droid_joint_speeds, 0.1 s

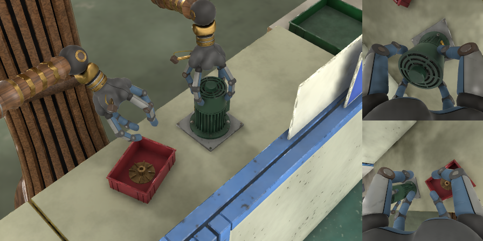R joints 9 83 -112 127 30 -68 -87, 461 232 261, 40 50 -77, -61 -48 -63, 70, tips 0 -45 179, 45 0 179, 0 45 179, -45 0 179. L joints -38 -45 69 136 50 -91 30, 349 511 170, 33 -6 -94, -78 -58 -24, 108, tips 0 62 178, 62 -1 178, 0 -65 178, -65 -1 178. Torso joints 524. Camera 1394 -24 1356, -61 25 -75, 40 91 -3

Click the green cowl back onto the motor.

[-0.01, 0.00, 0.01, -0.02, 0.02, 0.01, -0.01, 0.64, 0.000, 0.000, 0.000, 0.000, 0.000, 0.000, 0.000, 0.000, 0.000, 0.000, 0.000, 0.000, 0.02, 0.02, -0.07, -0.08, -0.05, 0.07, -0.04, 0.52, 0.000, 0.000, 0.000, 0.000, 0.000, 0.000, 0.000, 0.000, 0.000, 0.000, 0.000, 0.000, -0.002]
